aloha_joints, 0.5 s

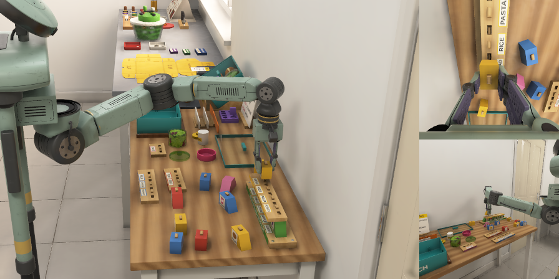R joints -29 103 86 70 79 98 56, 838 -69 125, 0 0 -100, -99 14 0, 31. Torso joints 593. Base. Camera 218 -1609 926, 25 88 -40, 96 -26 3
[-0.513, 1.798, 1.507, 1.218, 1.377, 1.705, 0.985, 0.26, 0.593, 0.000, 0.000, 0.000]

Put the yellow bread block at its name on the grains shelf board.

[-0.521, 1.772, 1.523, 1.241, 1.395, 1.676, 0.975, 0.00, 0.593, 0.000, 0.000, 0.000]
